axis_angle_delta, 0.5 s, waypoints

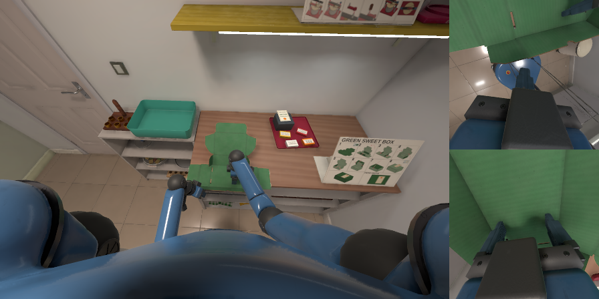R 478 -35 875, 0 0 -100, 100 0 0, 85. L 336 132 930, 9 -37 -92, -40 -86 31, 0. Base. Camera 97 3 1735, 55 3 -83, 5 -100 0

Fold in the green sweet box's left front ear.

right position: 0.0 0.0 -0.8; rotation: -0.39 -0.86 -0.32 0.2; gripper: 8.5
left position: 0.9 2.1 -2.3; rotation: 0.72 0.60 0.35 3.6; gripper: 0.0
base: 0.0 0.0 0.0
